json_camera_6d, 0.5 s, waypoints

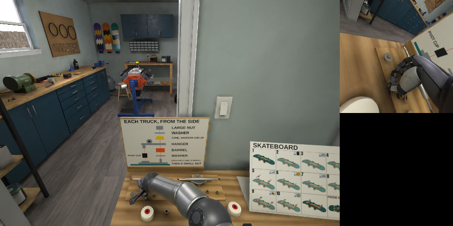R -127 387 726, 0 90 43, -50 -37 78, 12, tips 14 21 91, 15 54 92, 6 36 60, -9 34 53. Base. Head 0 25. Camera 676, 0 -90 -43
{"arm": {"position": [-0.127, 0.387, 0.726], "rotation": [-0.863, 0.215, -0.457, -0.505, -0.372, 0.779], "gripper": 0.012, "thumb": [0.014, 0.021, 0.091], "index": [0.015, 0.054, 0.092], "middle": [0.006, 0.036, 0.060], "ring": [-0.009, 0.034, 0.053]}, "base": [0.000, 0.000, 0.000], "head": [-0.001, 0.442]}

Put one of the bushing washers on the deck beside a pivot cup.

{"arm": {"position": [-0.126, 0.363, 0.715], "rotation": [-0.863, 0.215, -0.456, -0.505, -0.372, 0.779], "gripper": 0.009, "thumb": [0.014, 0.022, 0.090], "index": [0.016, 0.051, 0.091], "middle": [0.006, 0.036, 0.057], "ring": [-0.009, 0.035, 0.050]}, "base": [0.000, 0.001, 0.000], "head": [-0.001, 0.442]}
